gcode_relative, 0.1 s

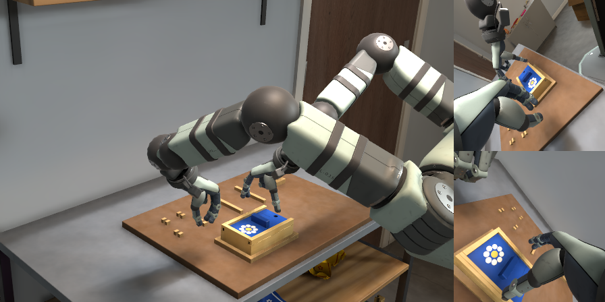R 491 5 123, 0 1 -100, 98 -17 0, 81, tips 13 -10 103, 20 89 104, 5 87 105, -8 34 55. L 527 181 139, 0 0 -100, 19 98 0, 14, tips 13 -26 104, 20 -53 105, 6 -52 105, -8 -34 55. Base. Camera -125 1116 771, 50 -78 -38, -83 -56 4

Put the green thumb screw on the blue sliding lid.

T1 G91 G1 X0.5 Y-1.1 Z-0.6
T1 M100 (thumb) 0.0 1.0 -0.2
T1 M100 (index) -0.1 -4.8 0.8
T1 M100 (middle) -0.6 -4.7 0.2
